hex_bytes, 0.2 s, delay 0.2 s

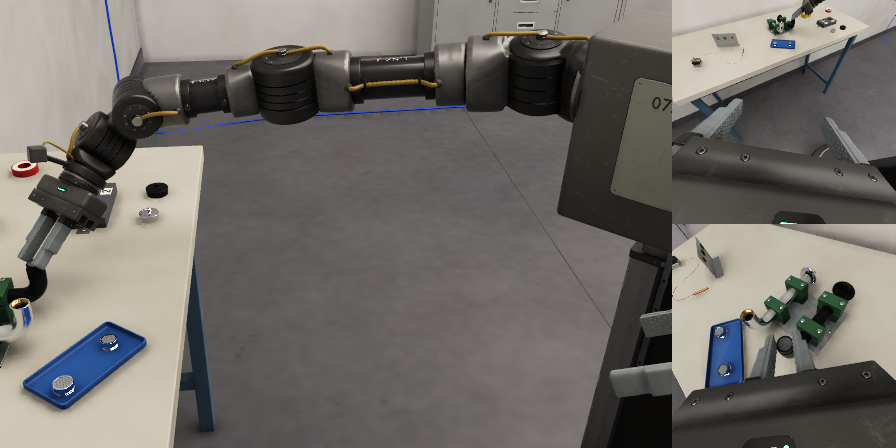R -451 614 907, -44 62 -65, -83 0 56, 23. L 269 420 480, -75 54 38, 54 18 82, 110. Camera 717, 0 52 85, 100 -1 0

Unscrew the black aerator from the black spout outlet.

7F27FE80D7897DA869B1B800800800800800800000
